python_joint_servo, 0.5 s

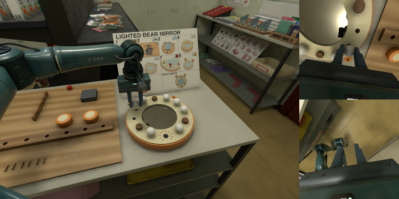R joints 125 80 -109 130 -76 98 54, 316 -316 157, 0 0 -100, -6 -100 0, 30. L joints 93 41 -96 88 -87 87 74, 514 208 71, -1 0 -100, -46 89 0, 28. Torso joints 309. Base. Head 17 39. Camera 111 25 448, 74 23 -63, 30 -96 0
right.servo_j([2.175, 1.397, -1.901, 2.277, -1.320, 1.712, 0.945])
right.gripper.move(0.030)
left.servo_j([1.628, 0.708, -1.670, 1.537, -1.517, 1.513, 1.297])
left.gripper.move(0.028)
torso.move(0.309)
base.move(0.000, 0.000, 0.000)
head.move(0.301, 0.682)

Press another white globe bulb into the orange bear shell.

left.servo_j([1.614, 0.707, -1.675, 1.536, -1.527, 1.498, 1.299])
left.gripper.move(0.000)
head.move(0.299, 0.682)
